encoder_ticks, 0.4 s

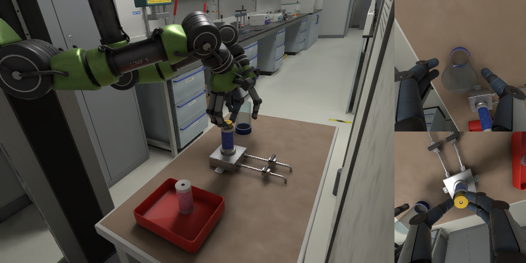R joints -52 33 67 22 -66 145, 447 311 131, 0 0 -100, -10 -99 0, 21, tips 0 -20 144, 12 17 146, -12 19 146. L joints 50 -3 109 34 -84 124, 384 482 81, 0 0 -100, 99 -17 0, 79, tips 0 49 145, 12 -47 146, -12 -48 146. Torso joints 730. Camera 797 -148 410, -63 62 -47, 73 68 -9
1454,2428,2812,2294,1293,3703,21,0,-20,144,12,17,146,-12,19,146,2612,2013,3292,2432,1093,3458,79,0,49,145,12,-47,146,-12,-48,146,730

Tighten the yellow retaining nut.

1462,2469,2744,2414,1205,3462,23,0,-20,144,12,18,146,-12,22,146,2612,2013,3292,2432,1093,3458,80,0,49,145,12,-47,146,-12,-48,146,730
